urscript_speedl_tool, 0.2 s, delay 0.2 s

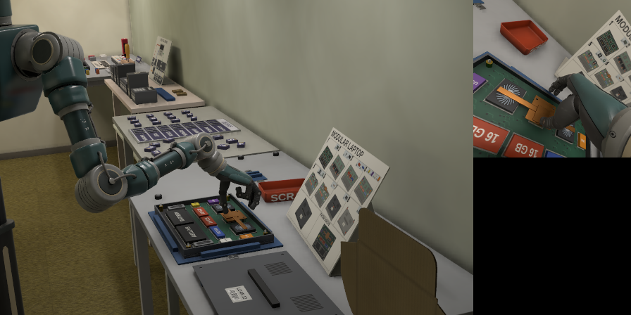R -21 651 1749, 4 100 1, 95 -4 32, 60, tips 15 8 125, 24 83 126, 6 83 125, -10 41 58, -22 40 53. Base. Camera 704, -1 28 96, 100 4 0

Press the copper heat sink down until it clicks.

speedl(in_tool([-0.002, 0.004, 0.025, 0.01, 0.02, -0.01]), a=5)
rq_move(96)
set_thumb([0.000, 0.000, 0.000])
set_index([0.000, 0.000, 0.000])
set_middle([0.000, 0.000, 0.000])
set_ring([0.000, 0.002, 0.006])
set_little([0.004, 0.001, 0.005])
set_base([0.000, 0.000, 0.00])
